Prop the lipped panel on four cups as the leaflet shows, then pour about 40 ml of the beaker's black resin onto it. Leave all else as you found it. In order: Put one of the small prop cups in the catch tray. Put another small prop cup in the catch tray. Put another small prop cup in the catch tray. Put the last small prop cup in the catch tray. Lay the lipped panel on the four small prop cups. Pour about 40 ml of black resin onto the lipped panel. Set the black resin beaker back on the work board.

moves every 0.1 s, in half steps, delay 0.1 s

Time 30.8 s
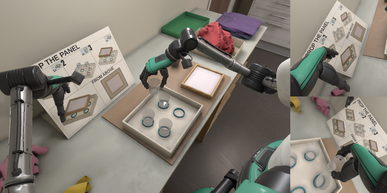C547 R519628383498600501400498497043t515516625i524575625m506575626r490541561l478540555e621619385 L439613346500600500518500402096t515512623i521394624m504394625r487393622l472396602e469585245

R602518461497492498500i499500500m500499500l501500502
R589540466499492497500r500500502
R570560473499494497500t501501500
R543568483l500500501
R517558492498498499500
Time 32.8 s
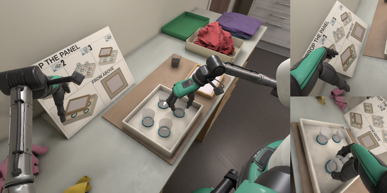C547 R541650375500600499400500490044t515515625i523575626m506575626r490541565l479539558e645627379 L439613346500600500518500402096t515512623i521394624m504394625r487393622l472396602e469585245

Rt500501500
Rm500500499
Rt499499500i500501500m500501500
Rt500498500i500502500m500502500
Rt500497500i500503500m500502500
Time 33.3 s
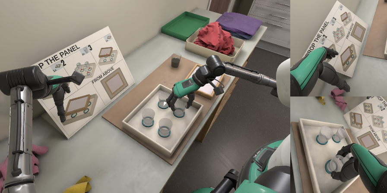C547 R541650375500600499400500490046t515515625i523576626m506576626r490541565l479539558e645627379 L439613346500600500518500402096t515512623i521394624m504394625r487393622l472396602e469585245

Rt500496500i500505500m500505500
Rt500493500i500508500m500509500l500500501
Rt500495500r500500501
hold
hold
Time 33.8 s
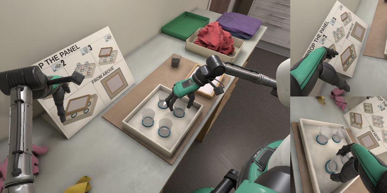C547 R541650375500600499400500490062t515508625i523585626m506585626r490541566l479539559e645627379 L439613346500600500518500402096t515512623i521394624m504394625r487393622l472396602e469585245

R500496500
R502478504
R505458513499504497500
R513452541498514492500t500501500
R523460569496522485500
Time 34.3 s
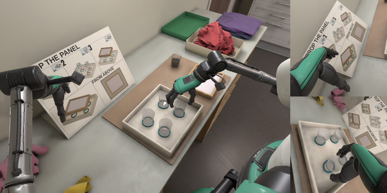C547 R542643378502600499400502494062t515508625i523585626m506585626r490541566l479539559e644624381 L439613346500600500518500402096t515512623i521394624m504394625r487393622l472396602e469585245

R532474592495528482500
R534488599496530481500
R536496600496530481500
R536498600496530481500
R535500601496532481500
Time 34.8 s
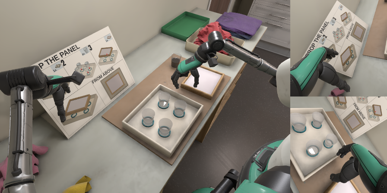C547 R551640403518598492404519519062t515508625i523585626m506585626r490541566l479539559e643618385 L439613346500600500518500402096t515512623i521394624m504394625r487393622l472396602e469585245

R535500601496532481500
R535502601496532481500
R536502600497530479500
R535508597499528480500
R531516589500526483500
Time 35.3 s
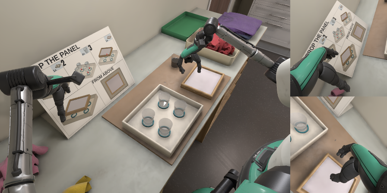C547 R561640429531593481417536543062t515508625i523585626m506585626r490541566l479539559e635612388 L439613346500600500518500402096t515512623i521394624m504394625r487393622l472396602e469585245

R522528564499520487500
R512532535500510493500
R505524513502504497500
hold
hold
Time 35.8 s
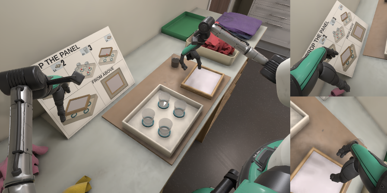C547 R564646438534591477425541551062t515508625i523585626m506585626r490541566l479539559e632612389 L439613346500600500518500402096t515512623i521394624m504394625r487393622l472396602e469585245

hold
R500510500i500498500m500497500
R499522502t500506500i500492500m500491500
R497530501499498502500t500510500i500489500m500488500
R497530501t500510500i500488500m500488500
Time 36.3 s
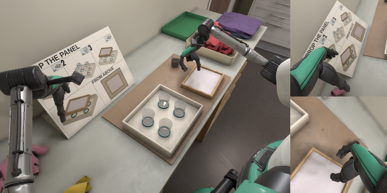C547 R564650438534591477424541551049t515514625i523577626m506577626r490541566l479539559e632613388 L439613346500600500518500402096t515512623i521394624m504394625r487393622l472396602e469585245

R500528500t500510500i500495500m500494500
R500528500502500501500t500504500i500496500m500496500
R501528498t500504500
R500526500t500503499i500497499m500497499
R500516500i500499500m500500499
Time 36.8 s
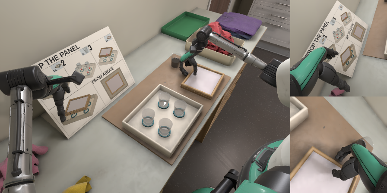C547 R564657438534592478424540550031t515523625i523569625m506569625r490541566l479539559e632616387 L439613346500600500518500402096t515512623i521394624m504394625r487393622l472396602e469585245

hold
R501502498m500501500
Ri501502500
Rt500502500i501498500m500498500
Rt500504500i501496500m500496500
hold
Rt500504500i500496500m500496500
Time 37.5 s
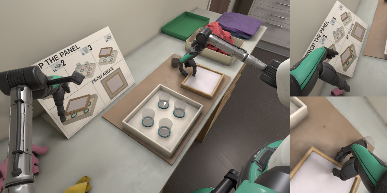C547 R564658438533592478424540551024t515527624i524565625m506567625r490541566l479539559e632616387 L439613346500600500518500402096t515512623i521394624m504394625r487393622l472396602e469585245

Ri500496500m500496500
Rt500504500i500496500m500496500
Rt500505500i500501500m500496500
Rt500506500m500496500
Rt500507500m500501500
Rt500508499
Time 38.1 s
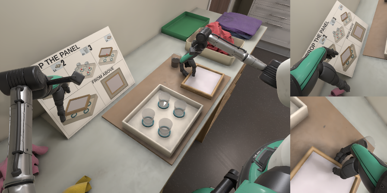C547 R564657438534591478424540550019t515529626i524563625m506563625r490541566l479539559e632616387 L439613346500600500518500402096t515512623i521394624m504394625r487393622l472396602e469585245

Rt500509499
Rt500510499
hold
Rt500511498
Rt500512498
Rt501512497i499498500m500498499
R501502503t501514496i499497499m500496499r500500498l500500499
R501482503r500500497l500500498
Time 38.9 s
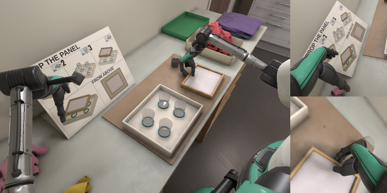C547 R564657438534591477424540550015t515533626i524563625m506563625r490541566l479539559e632616387 L440613345500600500518500402096t515512623i521394624m504394625r487393622l472396602e469585245

R500458500t501513496i500496499m500496499l501500497e502480508
R493424495i500496499m500495498r500500497
R486404485t501510497l500501498
R468408466t501512496i499495499m499494498r499501498l500501498
R450426449t501513496m499493498r499501498
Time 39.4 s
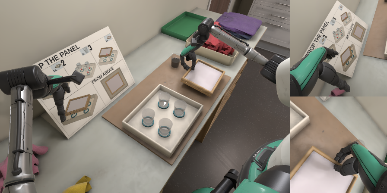C547 R562642436533592478423540551010t515537625i524562625m507563625r490541561l479540556e630610389 L439613346500600500518500402096t515512623i521394624m504394625r487393622l472396602e469585245

R438454435499502497500t502515495i499495499m499493497r500501498l500500498
R430478428
R427492423498504499500t502516494i499493498m500492497r500501498l500501498
R425496422
R426498420t502518493i499492497m500491496r500501498
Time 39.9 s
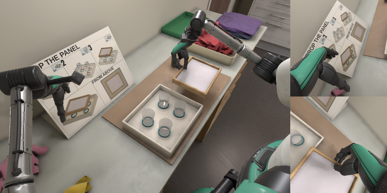C547 R545634418533592477425540552008t515539625i523562625m506562625r490542558l478541553e619611389 L439613346500600500518500402096t515512623i521394624m504394625r487393622l472396602e469585245

R426500420498502499500e448502491
R426500420
R427500423500502500500i499493498r500500498l500500499
R427498423500502500500
R428500421
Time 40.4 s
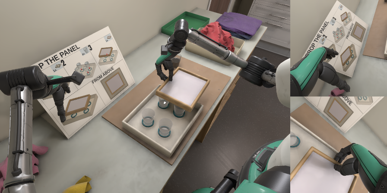C547 R526634398533592477426540553008t515539624i524561625m507562625r490543556l478541552e605611385 L439613346500600500518500402096t515512623i521394624m504394625r487393622l472396602e469585245

R429502423500502500500
R434506430500502500500
R450514446
R469520467500502500500e479496488
R487516484e496494499
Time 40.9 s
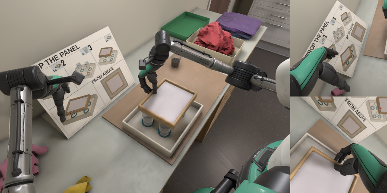C547 R510636381533591476426541554008t515539624i524561625m507562625r490543556l478541551e592611379 L439613346500600500518500402096t515512623i521394624m504394625r487393622l472396602e469585245

hold
hold
hold
hold
hold
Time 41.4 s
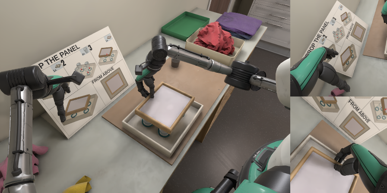C547 R509638380532592476427540555008t515539624i524561625m507562625r490543556l478541551e593611379 L439613346500600500518500402096t515512623i521394624m504394625r487393622l472396602e469585245

R500506500498502499500
R500512500498504496500e502494501
R500514500e502490504
R500510500e507492505
R500510500e506500502
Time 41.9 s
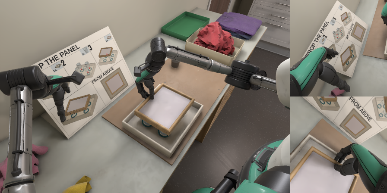C547 R509640380533591475428542556008t515539624i524561625m507562625r490543556l478541551e593610380 L439613346500600500518500402096t515512623i521394624m504394625r487393622l472396602e469585245

R501510498e504502501
R503512499
R500510500
R500506500
hold
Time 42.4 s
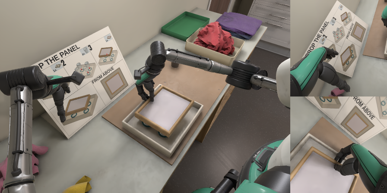C547 R509643380533591475428542556008t515539624i524561625m507562625r490543556l478541551e593610380 L439613346500600500518500402096t515512623i521394624m504394625r487393622l472396602e469585245

hold
Rt502516494m499490496
Rt501508497i499496499m499495498
Rt500501500i500500501m501500500
Rt500499500i500501500m500501500
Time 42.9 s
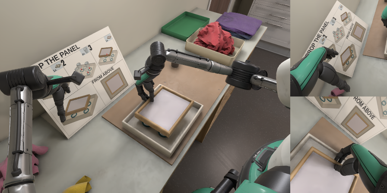C547 R509643380533591475428542556010t515537625i524562626m507562625r490543556l478541551e593611380 L439613346500600500518500402096t515512623i521394624m504394625r487393622l472396602e469585245

Rt500499500i500502500m500502500
Rt500499499i500502499m500503500
Rt500498500i500503500m500503500
Rt500487500i500508500m500508500r500499504l500499501
Rt500481499i500513500m500513500l501498505
Rt500480499i500517500m500516500r500498507l500499504
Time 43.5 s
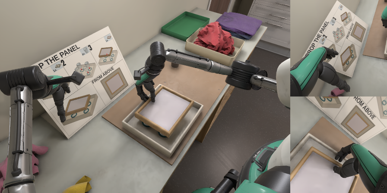C547 R509643380533591474428542556032t515525624i524572625m507572625r490542559l478540553e593611380 L439613346500600500518500402096t515512623i521394624m504394625r487393622l472396602e469585245

Rt500483500i500518500m500517500l500499502
Rt500484500i500517500m499517500r499500503l500500502
Rt500488500i500511500r500500502
Ri500504500m500504500r500500502
Ri500499500m500499500l501500502
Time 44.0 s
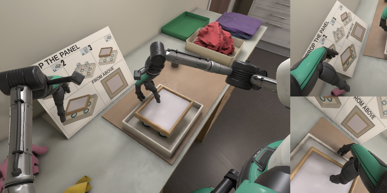C547 R509643380533591474428542556076t515503624i524594625m506594625r490541565l478540557e593611380 L439613346500600500518500402096t515512623i521394624m504394625r487393622l472396602e469585245

Rr500500501
hold
R502486501l500500501
R504464505499500502500
R511446522498502506500
R527444552499504512500
